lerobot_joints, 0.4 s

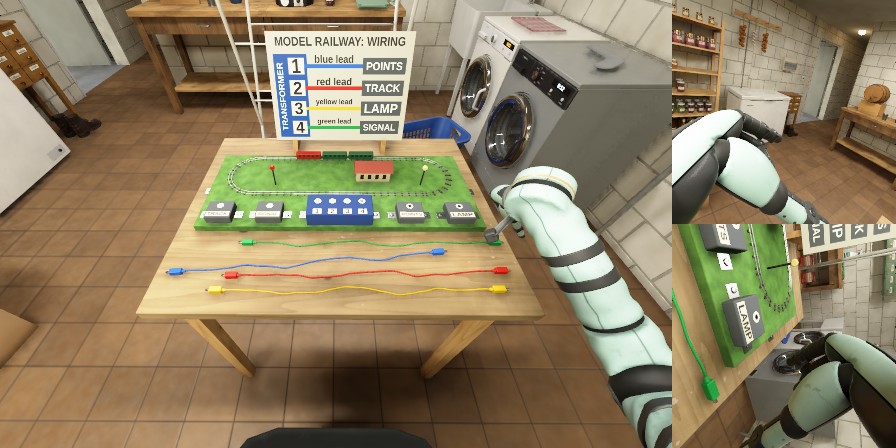R joints 33 40 -8 109 46 -111 37, 552 -370 121, 7 -54 -84, 99 13 0, 60, tips 13 -10 103, 13 88 104, 5 36 63. L joints -11 83 68 136 91 -109 150, 384 448 458, 86 -16 -48, -28 -95 -17, 60, tips 13 10 103, 13 -87 104, 5 -37 63. Torso joints 228. Base. Head 0 40. Camera 151 1 550, 66 0 -75, 0 -100 0
{"right_j1.pos": 33.2, "right_j2.pos": 40.2, "right_j3.pos": -8.0, "right_j4.pos": 108.7, "right_j5.pos": 46.2, "right_j6.pos": -111.2, "right_j7.pos": 36.9, "right_grip.pos": 75, "right_thumb_x.pos": 12.7, "right_thumb_y.pos": -10.4, "right_thumb_z.pos": 103.3, "right_index_x.pos": 12.7, "right_index_y.pos": 88.4, "right_index_z.pos": 104.0, "right_middle_x.pos": 5.0, "right_middle_y.pos": 36.4, "right_middle_z.pos": 62.7, "left_j1.pos": -11.1, "left_j2.pos": 82.9, "left_j3.pos": 67.8, "left_j4.pos": 136.2, "left_j5.pos": 91.2, "left_j6.pos": -109.0, "left_j7.pos": 150.3, "left_grip.pos": 74, "left_thumb_x.pos": 12.8, "left_thumb_y.pos": 10.3, "left_thumb_z.pos": 103.3, "left_index_x.pos": 12.8, "left_index_y.pos": -87.3, "left_index_z.pos": 104.4, "left_middle_x.pos": 5.5, "left_middle_y.pos": -36.5, "left_middle_z.pos": 62.9, "t1.pos": 228.3, "forward.pos": 0.0, "left.pos": 0.0, "turn_left.pos": 0.0, "pan.pos": 0.1, "tilt.pos": 40.4}

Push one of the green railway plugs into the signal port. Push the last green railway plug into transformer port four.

{"right_j1.pos": 32.7, "right_j2.pos": 40.2, "right_j3.pos": -8.5, "right_j4.pos": 108.4, "right_j5.pos": 45.4, "right_j6.pos": -110.0, "right_j7.pos": 36.8, "right_grip.pos": 40, "right_thumb_x.pos": 12.9, "right_thumb_y.pos": 8.6, "right_thumb_z.pos": 104.4, "right_index_x.pos": 12.7, "right_index_y.pos": 69.0, "right_index_z.pos": 105.3, "right_middle_x.pos": 5.5, "right_middle_y.pos": 36.6, "right_middle_z.pos": 62.8, "left_j1.pos": -7.9, "left_j2.pos": 71.1, "left_j3.pos": 58.6, "left_j4.pos": 138.0, "left_j5.pos": 80.7, "left_j6.pos": -93.8, "left_j7.pos": 130.3, "left_grip.pos": 43, "left_thumb_x.pos": 12.9, "left_thumb_y.pos": -8.2, "left_thumb_z.pos": 104.5, "left_index_x.pos": 12.8, "left_index_y.pos": -71.1, "left_index_z.pos": 105.0, "left_middle_x.pos": 5.5, "left_middle_y.pos": -36.5, "left_middle_z.pos": 62.8, "t1.pos": 228.2, "forward.pos": -0.1, "left.pos": 0.0, "turn_left.pos": 0.0, "pan.pos": 0.1, "tilt.pos": 40.4}
